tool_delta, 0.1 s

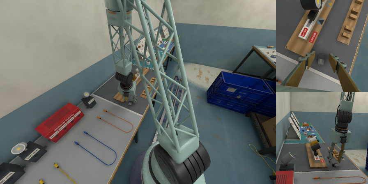R -71 666 568, 5 97 25, 98 0 -18, 66. Base. Head -32 45. Camera 716, 0 70 71, 100 0 0

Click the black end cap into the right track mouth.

R501500516500500500500 B500500500 E501500
